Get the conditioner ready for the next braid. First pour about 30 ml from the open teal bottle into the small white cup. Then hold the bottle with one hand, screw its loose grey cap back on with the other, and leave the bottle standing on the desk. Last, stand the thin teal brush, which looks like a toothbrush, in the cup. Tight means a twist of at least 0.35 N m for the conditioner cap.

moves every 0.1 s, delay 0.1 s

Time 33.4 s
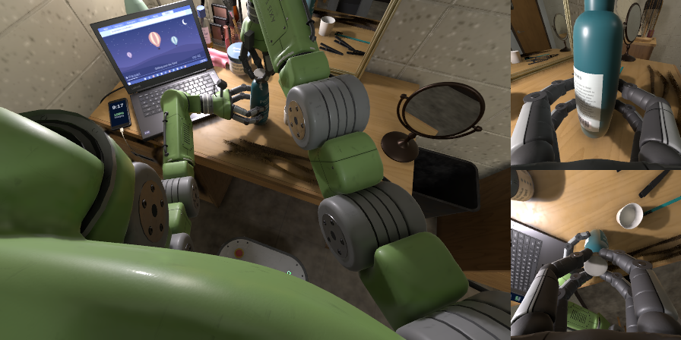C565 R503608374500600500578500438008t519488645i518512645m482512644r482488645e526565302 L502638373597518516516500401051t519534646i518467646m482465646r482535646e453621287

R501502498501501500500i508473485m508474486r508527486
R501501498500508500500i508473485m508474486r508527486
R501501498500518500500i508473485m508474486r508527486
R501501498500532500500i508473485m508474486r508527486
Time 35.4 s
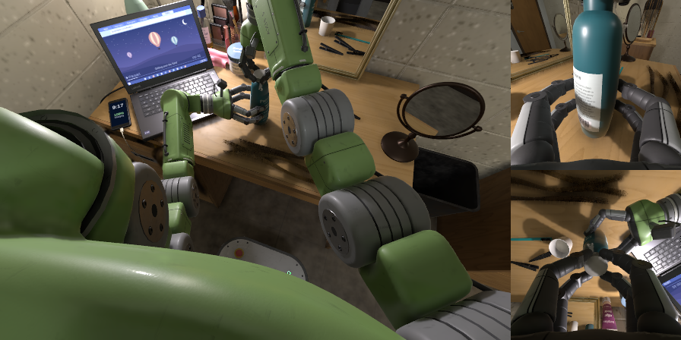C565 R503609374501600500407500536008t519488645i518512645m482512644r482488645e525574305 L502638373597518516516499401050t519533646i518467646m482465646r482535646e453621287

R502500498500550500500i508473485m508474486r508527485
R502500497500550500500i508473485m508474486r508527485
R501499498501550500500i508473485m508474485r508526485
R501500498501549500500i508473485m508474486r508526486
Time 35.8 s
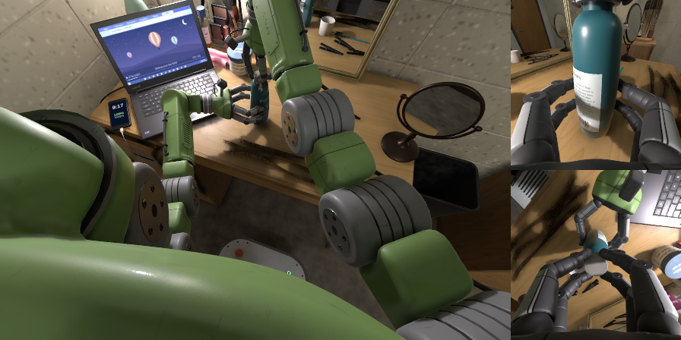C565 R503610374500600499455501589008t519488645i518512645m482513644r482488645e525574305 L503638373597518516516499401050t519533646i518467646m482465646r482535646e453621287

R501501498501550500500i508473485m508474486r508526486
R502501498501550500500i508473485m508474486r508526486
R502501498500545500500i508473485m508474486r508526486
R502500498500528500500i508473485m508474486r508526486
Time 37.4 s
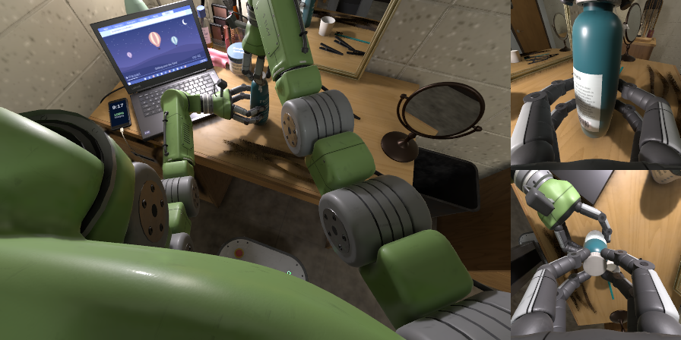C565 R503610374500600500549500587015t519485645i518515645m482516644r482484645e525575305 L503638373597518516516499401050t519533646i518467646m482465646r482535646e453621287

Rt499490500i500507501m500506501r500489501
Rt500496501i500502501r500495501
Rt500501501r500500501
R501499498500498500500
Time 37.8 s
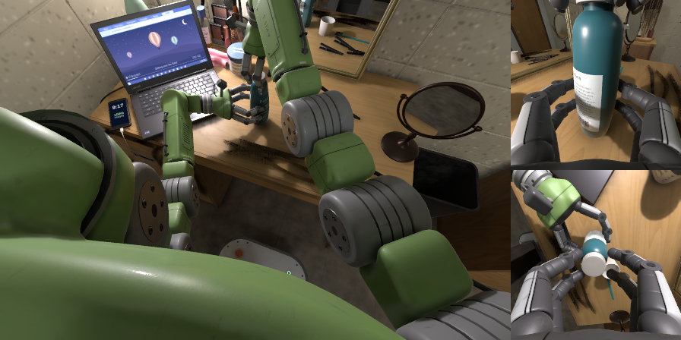C565 R503610374500600500549500587037t518473646i518525646m482524646r482473646e525575305 L502638373597518516516499401050t519533646i518467646m482465646r482535646e453621287

R501498498500484500500t500502500m500500501r500502500
R501498498500465500500
R501498497501454500500
R501499497500451500500
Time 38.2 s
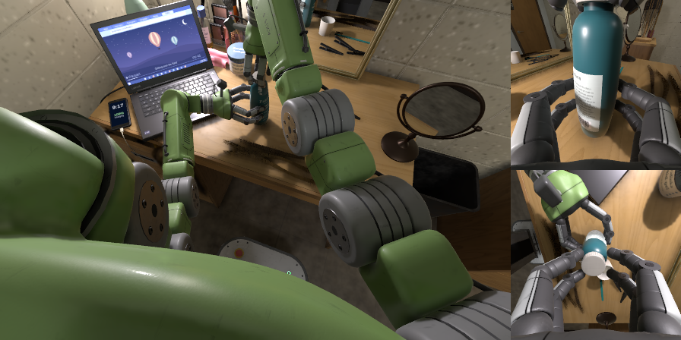C565 R503610374500600499526500597033t518475647i518524647m482525647r482475647e525574305 L502638373597518516516500401050t519533646i518467646m482465646r482535646e453621287

R501499497500451500500
R501498498500450500500
R501499498500451500500
R501499498500451500500
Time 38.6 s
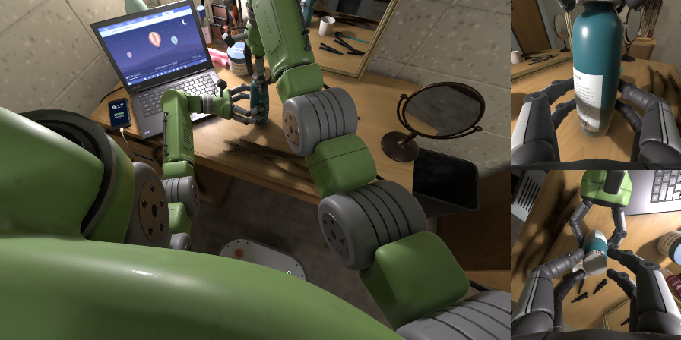C565 R503610374500600500463500593033t518475647i518524647m482524647r482475647e525572304 L502638373597518516516500401050t519533646i518467646m482465646r482535646e453621287

R501499498500451500500
R501499498500451500500
R501499497500451500500
R501499497500451500500
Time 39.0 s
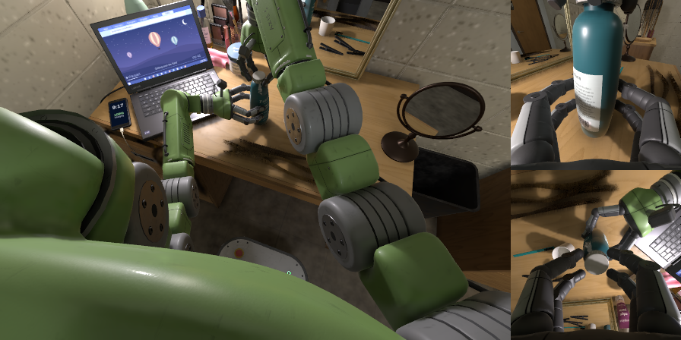C565 R503610374500600500407500537033t518475647i518524647m482524647r482475647e525569303 L502638373597518516516500401050t519533646i518467646m482465646r482535646e453621287

R501499498500451500500e502481497 Le500501501
R501499498500453500500e501486499
R500498498500468500500
R500500498500487500500
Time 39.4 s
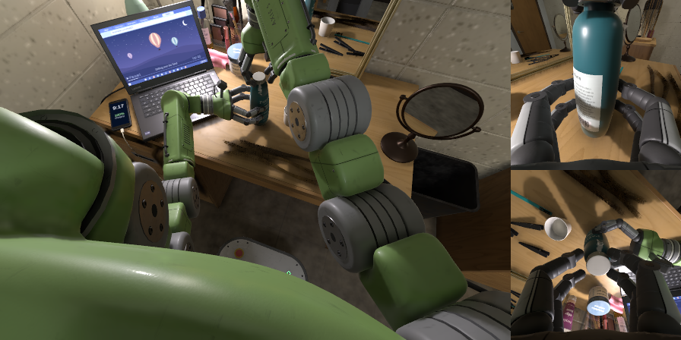C565 R507610374500600500406500466033t518475647i518524647m482524647r482475647e530564302 L506638373597518517517500401050t519533646i518467646m482465646r482535646e458622286

hold
hold
hold
hold
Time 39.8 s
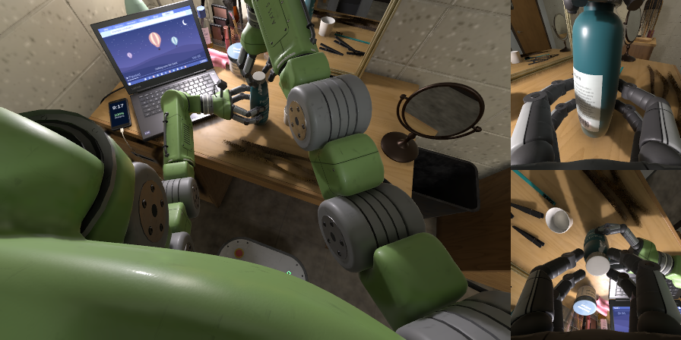C565 R506610374500600500411500455033t518475647i518524647m482524647r482475647e530564302 L506638373597518517517500401050t519533646i518467646m482465646r482535646e458621286

hold
R502499497
hold
hold
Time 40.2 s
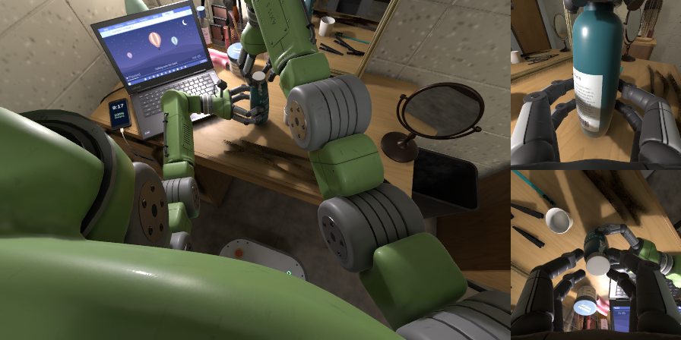C565 R507610374500600500410500455033t518475647i518524647m482524647r482475647e530564302 L506638373597518517517500401050t519533646i518467646m482465646r482535646e458621286

hold
Rt500504500i500497500m500496500r500503500
Rt500506500i500495500m500494500r500505500
Ri500495500r500505500
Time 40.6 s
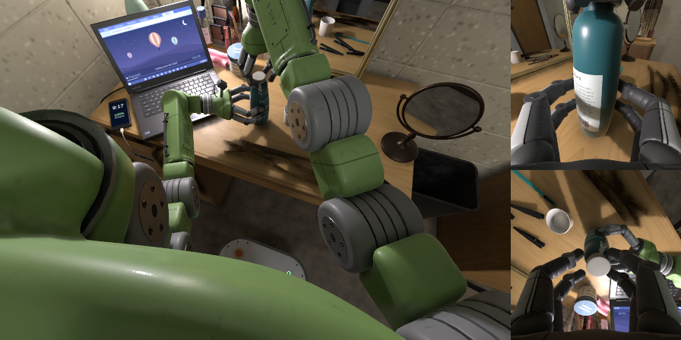C565 R507610374500600500410500456032t518476647i518524647m482524647r482475647e530564302 L506638373597518517517500401050t519533646i518467646m482465646r482535646e458621286

Rt500506500i500495500m500494500r500505500
Rt500506500i500495500m500494500r500505500
Rt500506500i500495500m500499499r500505500
Rt500506500i500499500m500500499r500505500
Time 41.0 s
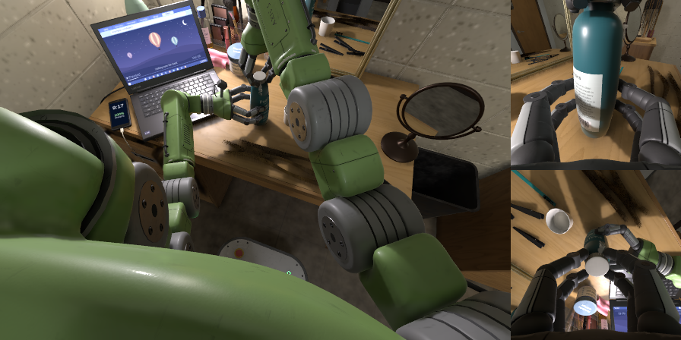C565 R507610374500600500410500456019t518484647i518518647m482518647r482481647e530564302 L506638373597518517517499401050t519533646i518467646m482465646r482535646e458621286

Rt500501499r500505500
Rr500505500
Rt500502499i500497499r500501499
Rt500511496i500484494m500486495r500513494
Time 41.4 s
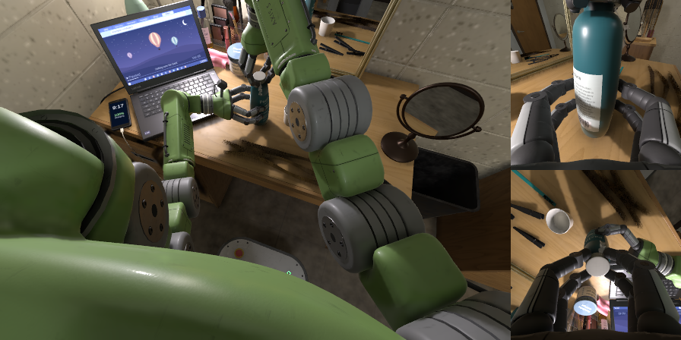C565 R507610374500600500410500456017t518486647i518519647m482520647r482486647e530564302 L506638373597518517517499401050t519533646i518467646m482465646r482535646e458621286

Rt500518493i500475489m500476490r500522489
Ri500475488m500476489r500523489
Ri500477490m500477490
Rt499514493r500520490
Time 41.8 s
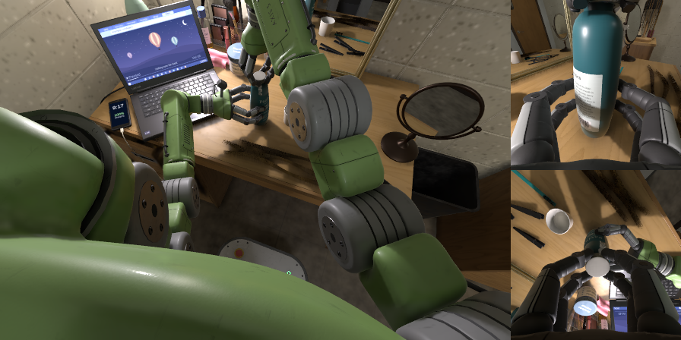C565 R507610374500600500410500456009t519490646i518515646m482517646r482488646e530564302 L506638373597518517517500401050t519533646i518467646m482465646r482535646e458621287

hold
hold
R500498498500515500500
R500498498500529500500
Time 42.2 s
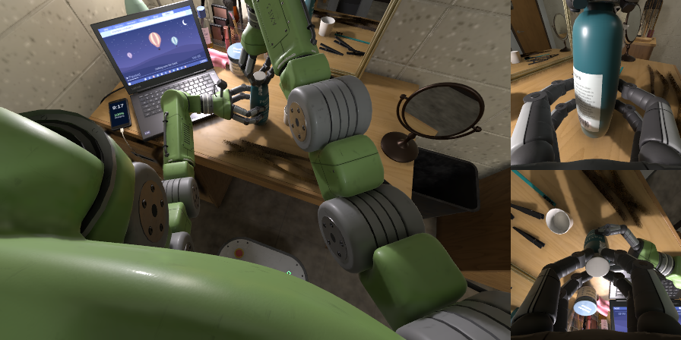C565 R507610374500600500410500455009t519491646i518515646m482516646r482488645e530564302 L506638373597518516517500401050t519533646i518467646m482465646r482535646e458621287

R501498499501536500500
R501498498501536500500
R501498498500536501500
R501498498500536501500
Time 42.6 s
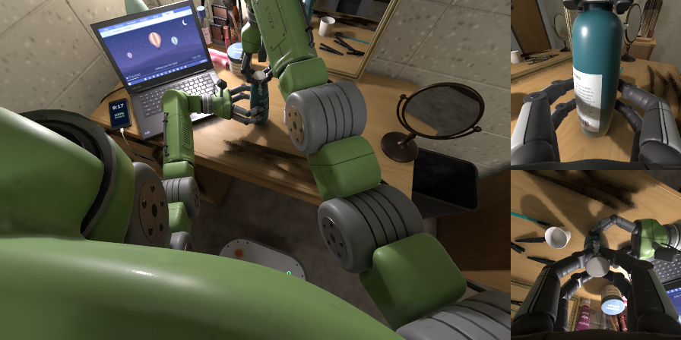C565 R507610374501600500400501495009t519490646i518515646m482516646r482488645e530567302 L506637373597518516517499401050t519533646i518467646m482465646r482535646e458621287

R501498499500536500500
R501498499500535500500t499516492i500475488m500476489r500523488e500500501 Le500501501
R501498498501527500500t499518491i500472486m500473487r500526486
R501498498501519500500t499520489i500470484m500470485r500529484
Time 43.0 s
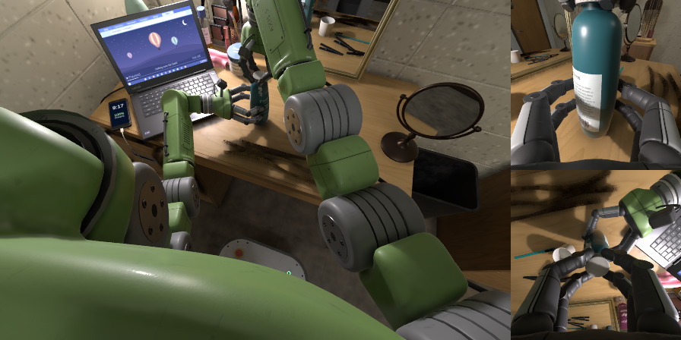C565 R507610374500600499411500546009t519490646i518515646m482516646r482488645e530569303 L506637373597518516517499401050t519533646i518467646m482465646r482535646e458621287

R501498498500514500500
R501498499500513500500
R501498499500514500500t498517491i500474486m500475487r500526486
R501497498500514500500t498514493i500478489m500479490r500522489
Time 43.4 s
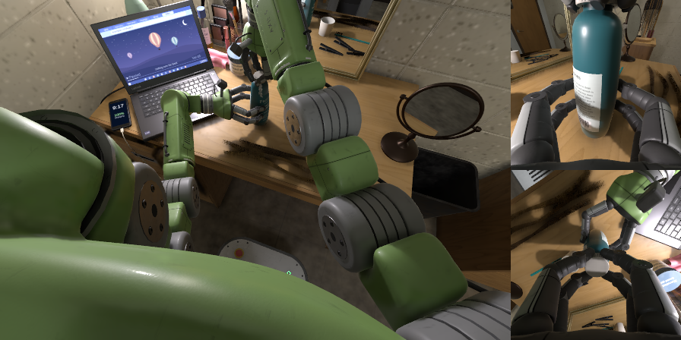C565 R507610374500600500429500571007t520492645i518514646m482515645r482488645e529570304 L506638373597518516517499401050t519533646i518467646m482465646r482535646e458622287

R501498498501513500500t498516491i500475487m500476488r500525487
R501498498501513500500t498518490i500472485m500473486r500528485
R501498498500514500500t498519490i500471484m500471485r500529484e500502501 Le500497501
R501497498500514500500
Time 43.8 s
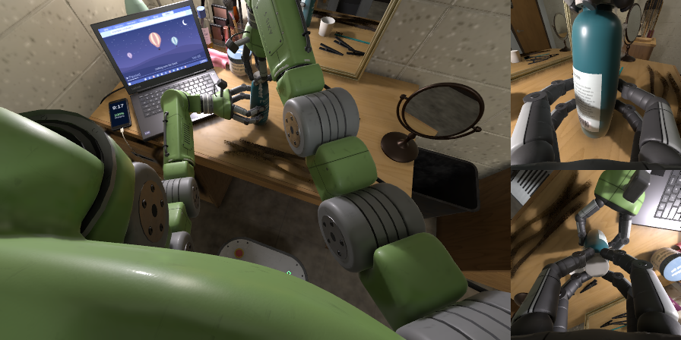C565 R507610374500600500445500584007t520491645i518514646m482515646r482488645e529572304 L506638373597518516517499401050t519533646i518467646m482465646r482535646e458622287

R501498498500514500500
R501498498500513501500
R501497498501513501500
R501497498501514500500
